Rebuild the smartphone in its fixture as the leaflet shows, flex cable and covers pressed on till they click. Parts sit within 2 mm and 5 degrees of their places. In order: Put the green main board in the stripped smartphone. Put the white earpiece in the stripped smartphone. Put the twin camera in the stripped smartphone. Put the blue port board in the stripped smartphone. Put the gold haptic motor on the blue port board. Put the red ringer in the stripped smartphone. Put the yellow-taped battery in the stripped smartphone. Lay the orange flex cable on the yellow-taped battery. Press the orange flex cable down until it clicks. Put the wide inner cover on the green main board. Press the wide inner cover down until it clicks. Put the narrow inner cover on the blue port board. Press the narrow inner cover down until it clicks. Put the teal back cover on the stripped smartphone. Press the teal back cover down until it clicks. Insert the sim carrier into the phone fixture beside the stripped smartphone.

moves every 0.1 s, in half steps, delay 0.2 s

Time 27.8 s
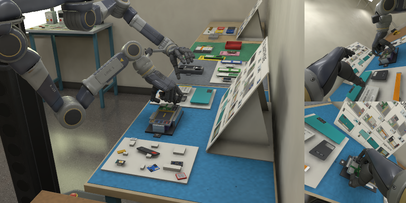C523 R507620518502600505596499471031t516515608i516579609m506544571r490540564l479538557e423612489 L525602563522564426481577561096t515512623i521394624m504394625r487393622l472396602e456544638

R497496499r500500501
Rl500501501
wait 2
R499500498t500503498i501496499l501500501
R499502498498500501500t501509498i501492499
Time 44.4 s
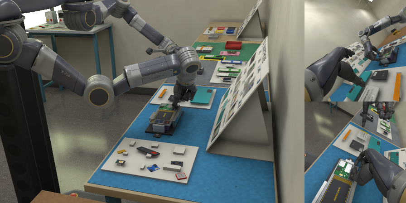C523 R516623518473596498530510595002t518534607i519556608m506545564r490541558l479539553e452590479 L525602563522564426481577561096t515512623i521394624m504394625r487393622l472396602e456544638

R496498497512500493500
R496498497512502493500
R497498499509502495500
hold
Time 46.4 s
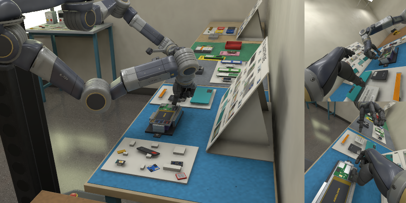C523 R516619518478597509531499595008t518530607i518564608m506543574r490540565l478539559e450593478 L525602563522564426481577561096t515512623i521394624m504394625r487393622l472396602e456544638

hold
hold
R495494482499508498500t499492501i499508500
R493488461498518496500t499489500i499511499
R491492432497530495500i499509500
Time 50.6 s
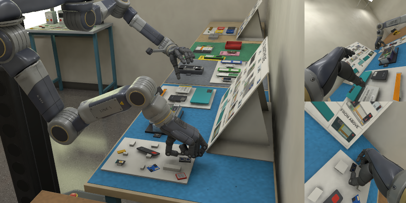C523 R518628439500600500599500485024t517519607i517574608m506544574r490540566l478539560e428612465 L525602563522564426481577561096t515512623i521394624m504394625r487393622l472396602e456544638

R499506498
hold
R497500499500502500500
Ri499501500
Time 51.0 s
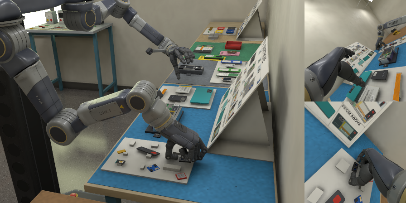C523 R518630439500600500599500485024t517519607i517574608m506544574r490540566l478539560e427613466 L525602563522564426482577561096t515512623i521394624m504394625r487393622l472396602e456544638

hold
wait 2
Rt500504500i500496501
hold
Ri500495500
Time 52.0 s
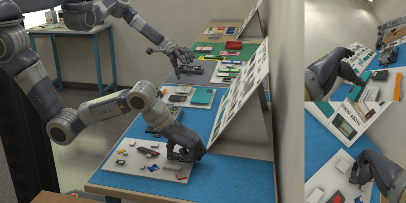C523 R518630439500600500599500484017t517524607i517569608m506544574r490540566l478539560e427613466 L525602563522564426481577561096t515512623i521394624m504394625r487393622l472396602e456544638

Rt500502498i501496498m500500497r500500497l501500498
R497498499
R497490499t501504499i501495499m500500497r500500497l501501497
R499482498t500504499m500500497r500500497l501500497
R499476498m500500497l501500498
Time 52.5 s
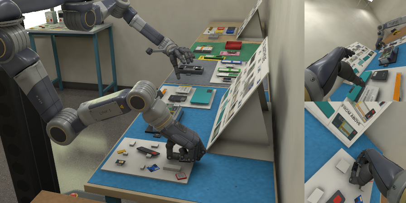C523 R517630439500600500599500484017t517524606i517568608m506544571r490540564l479539558e427613466 L525602563522564426481577561096t515512623i521394624m504394625r487393622l472396602e456544638

R497480499m500500497r500500497l500500498
R497490499
Rm500500497r500501498l500501498
hold
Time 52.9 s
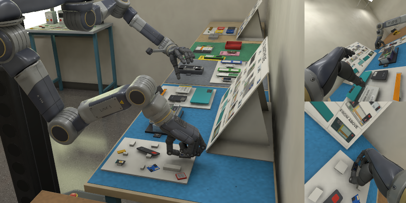C523 R517626439500600500599500484017t518524607i517568608m506544568r490540561l479539555e428612465 L525602563522564426481577561096t515512623i521394624m504394625r487393622l472396602e456544638

hold
Rm500501499r500501499l501499500
hold
hold
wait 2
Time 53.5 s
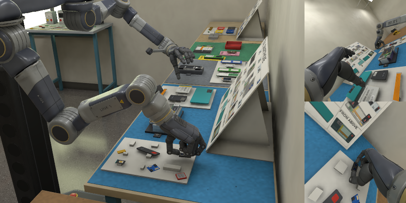C523 R517626439500600500599500484017t518524607i517568608m506545564r490541558l479539553e428612465 L525602563522564426481577561096t515512623i521394624m504394625r487393622l472396602e456544638

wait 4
R497474499
R498450505502496499500
R499448528502482499500
R496462556504468498500
R496476582505454497500
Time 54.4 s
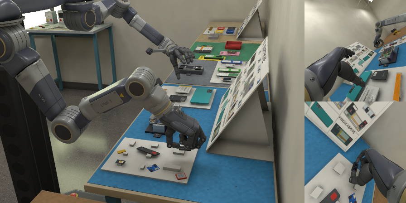C523 R518619440500600500599500487017t517524607i517568608m506545564r490541558l479539553e431611465 L525602563522564426481577561096t515512623i521394624m504394625r487393622l472396602e456544638

R495492596505444497500
R495498600508442498500
R495500600509442500500e510494515
R498500601509442500500
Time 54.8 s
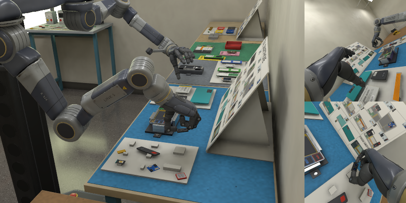C523 R516616462501600505596498529017t518524607i517568608m506545564r490541558l479539553e432610466 L525602563522564426481577561096t515512623i521394624m504394625r487393622l472396602e456544638

R496500602507442501500
R495498600507442501500
R497498599507442501500
R498498601508442502500
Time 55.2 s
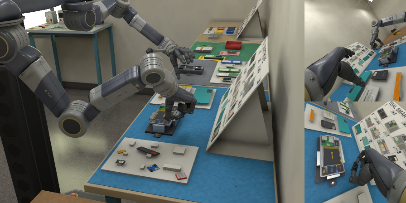C523 R516616482498600509577496563017t518524607i517568608m506545564r490541558l479539553e435608469 L526602563522564426481577561096t515512623i521394624m504394625r487393622l472396602e456544638

R497500599506442503500
R496502586506448503500
R496506568505460502500
R497516540503478501500
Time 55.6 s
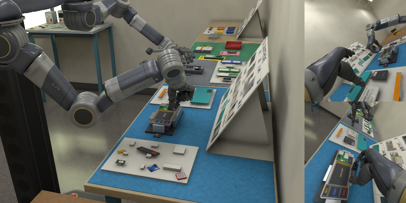C523 R515616504491599511543494590017t518524607i517568608m506545564r490541558l479539553e442602472 L526602563522564426481577561096t515512623i521394624m504394625r487393622l472396602e456544638

R497524515
R498520501
R498512496
hold
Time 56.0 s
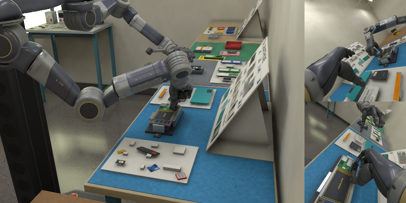C523 R514620512488599511529493595017t517524607i517568608m506545564r490541558l479539553e446599475 L525602563522564426481577561096t515512623i521394624m504394625r487393622l472396602e456544638

hold
hold
R497504499
R497508499
R497506499
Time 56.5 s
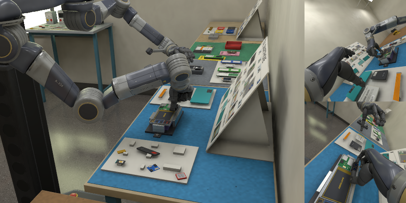C523 R514621512488599511530493595017t518524607i517568608m506545564r490541558l479539553e445599475 L525602563522564426481577561096t515512623i521394624m504394625r487393622l472396602e456544638

hold
R499498498
R500498496
hold
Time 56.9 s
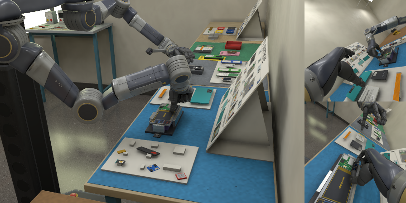C523 R514622512488599511530493595017t518524607i517568608m506545564r490541558l479539553e445600475 L525602563522564426481577561096t515512623i521394624m504394625r487393622l472396602e456544638

R500498496
R498498496495498498500
R497500499488498495500
R497500499491500496500
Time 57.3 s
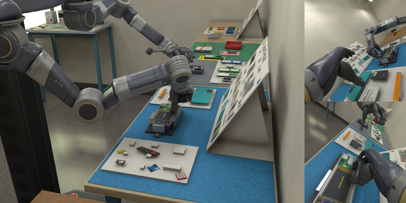C523 R515622511488599511529493595017t518524607i517568608m506545564r490541558l479539553e445600474 L525602563522564426481577561096t515512623i521394624m504394625r487393622l472396602e456544638

hold
hold
Rt500503499i501496499l500499500
Rt500501500i500499500l500499500
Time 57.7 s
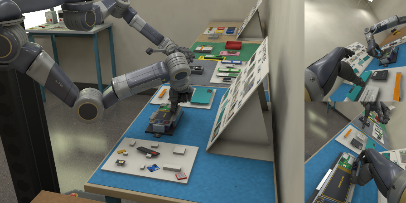C523 R515622511490599505529498596017t518524607i517568609m506545564r490541558l479539553e445600475 L525602563522564426481577561096t515512623i521394624m504394625r487393622l472396602e456544638

Rt500499500i500501500l500501500
Rt500497500i500502500l500501500
Rt499496500i499504500
Rt499496500i499506500m500499504r500499503l500500502
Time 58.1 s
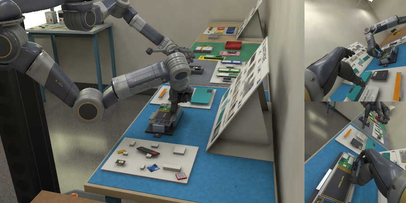C523 R515623511490599505529498596018t518523607i518569609m506545564r490542558l479539553e445600475 L525602563522564426481577561096t515512623i521394624m504394625r487393622l472396602e456544638

Ri499504499m500500506r500498503
R497498499m500500506r500498504
R497496499m500500505r500499503l500500502
R497490499m500499504
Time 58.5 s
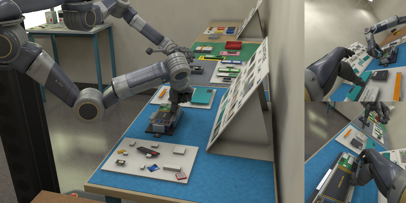C523 R515622511490599505529498596025t517519607i517574608m506544569r490540561l478539555e445600475 L525602563522564426481577561096t515512623i521394624m504394625r487393622l472396602e456544638

R497484499r500500502l500500502
R497476499r500500502
R497472499l500500502
R497480499r500501501
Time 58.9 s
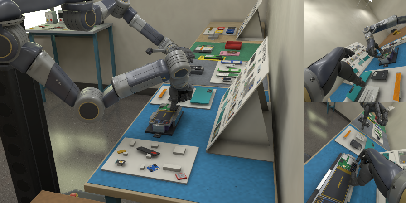C523 R515620511490599505529498596025t517519607i516574608m506543574r490539564l478539557e445599475 L525602563522564426481577561096t515512623i521394624m504394625r487393622l472396602e456544638

Rr500501501
Rl501500501
hold
Rt500504500i500496500
R497500499499500498500t501512500i501489500
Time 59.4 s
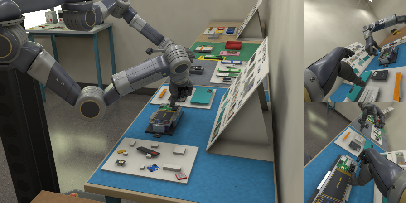C523 R515617511490599505529498596025t517519607i516574608m506543574r490540566l479539559e446598475 L525602563522564426481577561096t515512623i521394624m504394625r487393622l472396602e456544638

R497502499498500496500t500508497i501492497m500500499r500500499l500500499
R497504499498500496500t500499500i501498500m500500501r499500500l500499500
R499506498497500495500t500498500i500497501
R499506498497500495500t500500501r500500501l500500501
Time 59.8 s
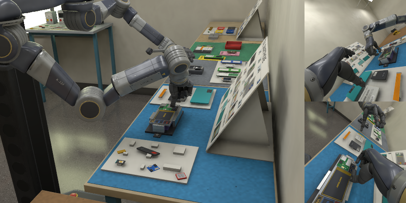C523 R515618511492600505529498596011t517528606i518565606m506543573r490540566l479539559e446598475 L525602563522564426481577561096t515512623i521394624m504394625r487393622l472396602e456544638

R497506499497500495500t500503500i500497500
R497508499496500493500t500505500
R497508499496500493500t501509497i502491496m500500499r500500499l500500499
R499504498t502518492i504482490m500500497r500500497l501500497
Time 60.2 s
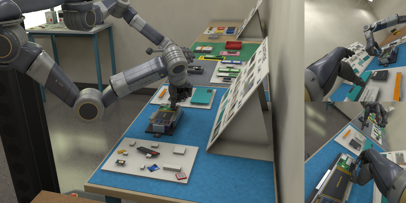C523 R515619511495600502529499596011t517527607i518563608m507543575r490540566l479539560e445600475 L525602563522564426481577561096t515512623i521394624m504394625r487393622l472396602e456544638

R499504498498502496500t500501500i500499500m500501500r500500499l501500500
Rt499494503i498509504r500500501l500500501
R497502499499500498500t499492504i498511505
R497504499
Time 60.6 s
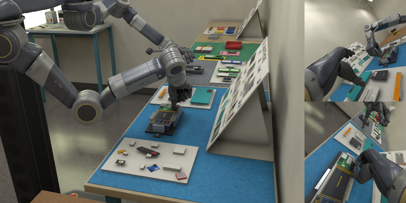C523 R516621511499600500530500595000t518537604i519555604m507544573r490540565l479539559e443601475 L525602563522564426481577561096t515512623i521394624m504394625r487393622l472396602e456544638

R497506499
R498506501
R498504501
R496502502
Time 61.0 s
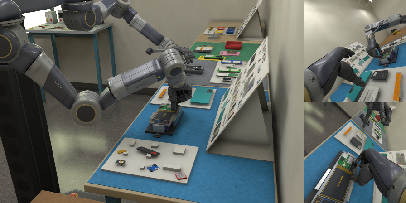C523 R516622511499600500530500596007t517531606i518563608m507544574r490540566l478539560e443602475 L525602563522564426481577561096t515512623i521394624m504394625r487393622l472396602e456544638

R497500504
R499502503
R498504501
R497504499
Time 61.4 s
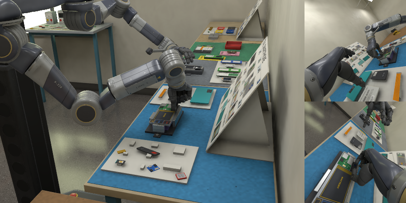C523 R516622512499600500530500596007t517531606i518563608m507544574r490540566l478539560e443602475 L525602563522564426482577561096t515512623i521394624m504394625r487393622l472396602e456544638

R497502499
R497490499t501499501
R497476499
R497470499
R496476497
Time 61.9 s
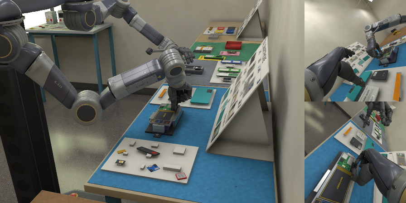C523 R516621512499600500529500596008t518531606i518563608m507544574r490540566l478539560e443602475 L526602563522564426481577561096t515512623i521394624m504394625r487393622l472396602e456544638

R496484497
R499490498
hold
hold
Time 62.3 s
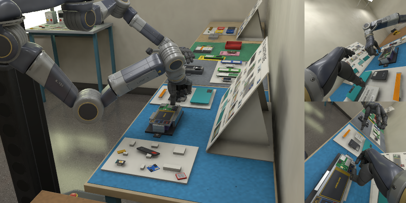C523 R516617512499600500529500596008t518530607i518563608m507544574r490540566l478539560e444600475 L525602563522564426481577561096t515512623i521394624m504394625r487393622l472396602e456544638

hold
R496508497
R495516496
R497518495
R497516495501500497500
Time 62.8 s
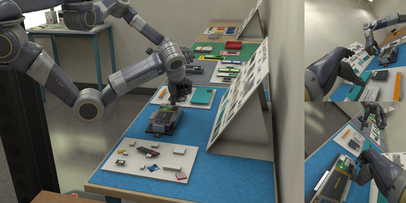C523 R516617512499600500529500596008t518530607i518563608m507544574r490540566l478539560e444600475 L525602563522564426481577561096t515512623i521394624m504394625r487393622l472396602e456544638

R496514497
R497510499500500500500
hold
R498502501
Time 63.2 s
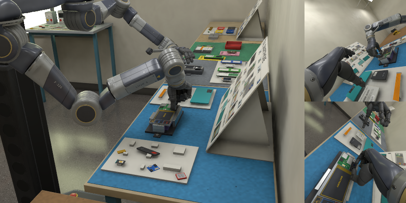C523 R515621511500600500530499596008t518530607i518563608m507544574r490540566l478539560e442602475 L525602563522564426481577561096t515512623i521394624m504394625r487393622l472396602e456544638

R498502501
R497502504
R496504502t499500500
R498506501
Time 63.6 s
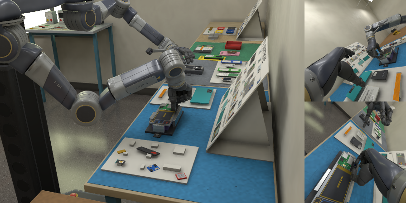C523 R516622511500600500530500596008t518531607i518563608m507544574r490540566l478539560e442602475 L525602563522564426481577561096t515512623i521394624m504394625r487393622l472396602e456544638

R497510499
R497512499
hold
R496510497t500499502
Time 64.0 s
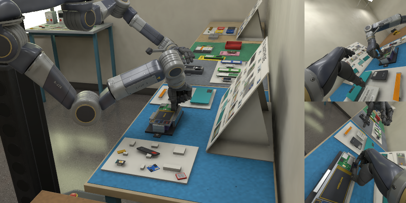C523 R516623512500600500530500596007t517531605i518563607m507544574r490540566l478539560e442602475 L525602563522564426482577561096t515512623i521394624m504394625r487393622l472396602e456544638

R497498499
R497484499
R497476499
R496474497
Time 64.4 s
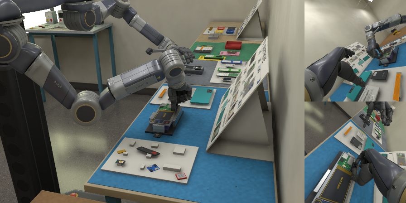C523 R516622512500600500529500596007t517531606i518563608m507544574r490540566l478539560e442602475 L526602563522564426481577561096t515512623i521394624m504394625r487393622l472396602e456544638

R496482497
R497490499t500500499
hold
R499498498
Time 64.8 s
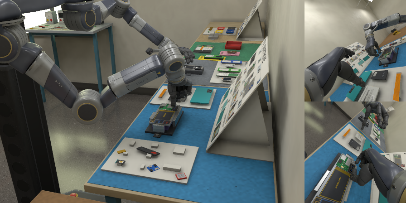C523 R516618512500600500530500596008t517531607i518563608m507544574r490540566l478539560e444601475 L525602563522564426482577561096t515512623i521394624m504394625r487393622l472396602e456544638

hold
hold
R496506497
R495512496
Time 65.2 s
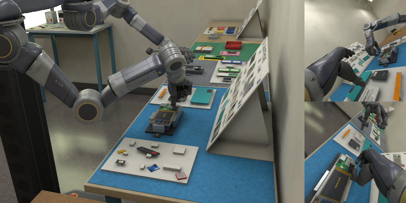C523 R516618512500600500529500596008t517531606i518563608m507544574r490540566l478539560e444600475 L526602563522564426481577561096t515512623i521394624m504394625r487393622l472396602e456544638

R497514495
R497512495
R496510497
R497508499
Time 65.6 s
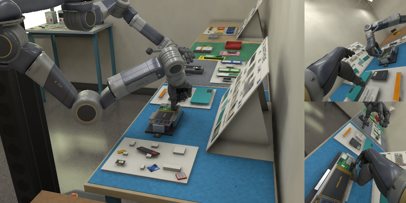C523 R516620511500600500529500596008t517531606i518563608m507544574r490540566l478539560e443601475 L525602563522564426481577561096t515512623i521394624m504394625r487393622l472396602e456544638

R498506501
R499504503
R499504503
R498504501
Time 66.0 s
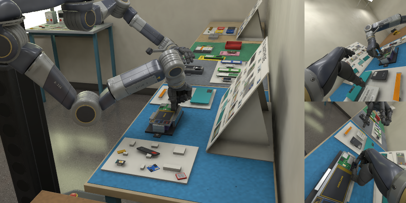C523 R516622511500600500530500596008t517531606i518563608m507544574r490540566l478539560e442602474 L525602563522564426481577561096t515512623i521394624m504394625r487393622l472396602e456544638

R496506502
R497510499
R497510499
R496508497t500500501
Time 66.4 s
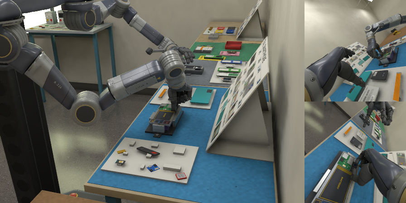C523 R516623512500600500530499596007t517531606i518562607m507544574r490540566l478539560e442602475 L525602563522564426482577561096t515512623i521394624m504394625r487393622l472396602e456544638

R496496497i499502502
R496482497
R497474499e507492510
R497474499i500499500
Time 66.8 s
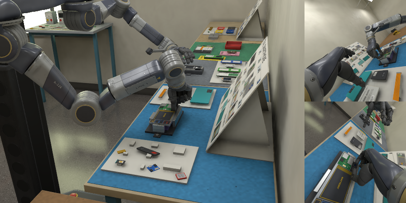C523 R516622512500600500529500596007t517531606i518563608m507544574r490540566l478539560e442602475 L526602563522564426481577561096t515512623i521394624m504394625r487393622l472396602e456544638

R497482499
R497490499
hold
hold
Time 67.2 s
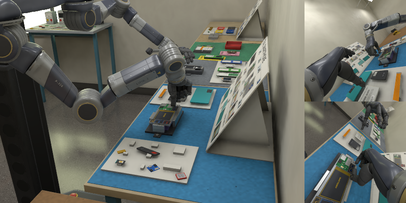C523 R516618512500600500529500596007t517531606i518563608m507544574r490540566l478539560e444601476 L525602563522564426482577561096t515512623i521394624m504394625r487393622l472396602e456544638

hold
R494490485500512500500t500492500i499508499
R489482467500526500500
R482488446500542500500
R476498431500558500500
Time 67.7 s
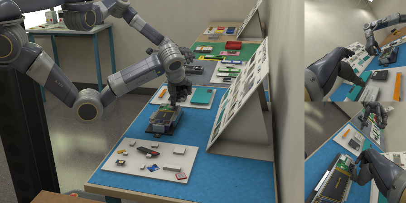C523 R515617511500600500533500594010t517529607i517565608m507544574r490540566l478539560e443601476 L526602563522564426481577561096t515512623i521394624m504394625r487393622l472396602e456544638

R474502426500564500500
R474502423500566500500
R474502423500566500500
R474502423500566500500
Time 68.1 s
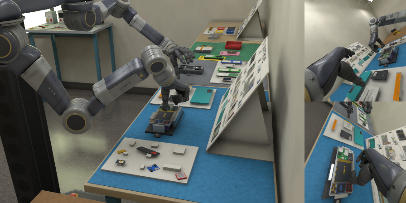C523 R511616497500600500567500574019t517523606i517571607m507544574r490540566l478539560e434609473 L525602563522564426482577561096t515512623i521394624m504394625r487393622l472396602e456544638

R474502423498564501500
R475502425498564501500
R475502425500566500500
R474502423500566500500
